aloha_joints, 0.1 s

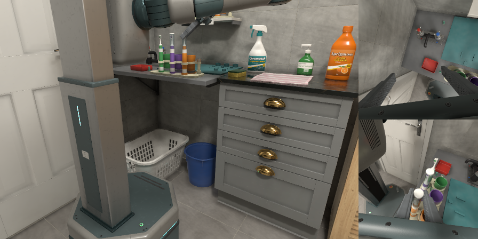R joints 106 58 -95 126 -44 57 -51, 415 -105 1085, -24 70 -67, 95 32 0, 25. L joints 158 28 -128 95 130 -103 70, 497 262 1335, 7 31 -95, 42 -87 -25, 128. Torso joints 666. Base. Camera -654 -836 1093, 76 55 -35, 58 -81 -1
[2.763, 0.484, -2.230, 1.651, 2.272, -1.797, 1.214, 1.00, 1.842, 1.010, -1.665, 2.201, -0.765, 0.998, -0.893, 0.20, 0.666, 0.000, 0.000, 0.000]

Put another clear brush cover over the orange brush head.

[2.763, 0.484, -2.230, 1.650, 2.272, -1.798, 1.213, 1.00, 1.841, 1.010, -1.666, 2.201, -0.765, 0.997, -0.893, 0.31, 0.666, 0.000, 0.000, 0.000]
